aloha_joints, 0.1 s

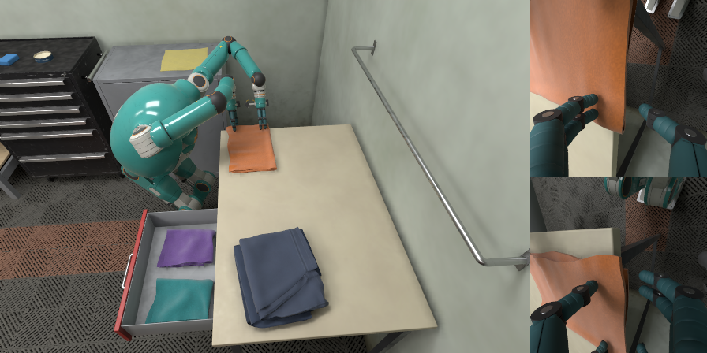R joints 149 -12 -88 69 106 -104 -4, 303 192 807, 25 -44 -87, -31 81 -50, 56, tips 0 -37 145, 12 36 146, -12 36 146. L joints 89 110 -61 130 112 -47 -30, 442 245 809, 22 -46 -86, -29 81 -51, 56, tips 0 37 145, 12 -36 146, -12 -36 147. Torso joints 303. Base. Camera 802 -977 1802, -18 65 -74, 96 27 0
[1.546, 1.912, -1.060, 2.276, 1.954, -0.822, -0.525, 0.44, 0.000, 0.037, 0.145, 0.012, -0.036, 0.146, -0.012, -0.036, 0.147, 2.596, -0.203, -1.531, 1.201, 1.846, -1.814, -0.072, 0.45, 0.000, -0.037, 0.145, 0.012, 0.036, 0.146, -0.012, 0.036, 0.146, 0.303, 0.000, 0.000, 0.000]

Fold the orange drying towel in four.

[1.538, 1.908, -1.064, 2.277, 1.942, -0.813, -0.522, 0.45, 0.000, 0.037, 0.145, 0.012, -0.036, 0.146, -0.012, -0.037, 0.147, 2.591, -0.212, -1.539, 1.196, 1.840, -1.814, -0.070, 0.45, 0.000, -0.037, 0.145, 0.012, 0.036, 0.146, -0.012, 0.037, 0.146, 0.303, 0.000, 0.000, 0.000]
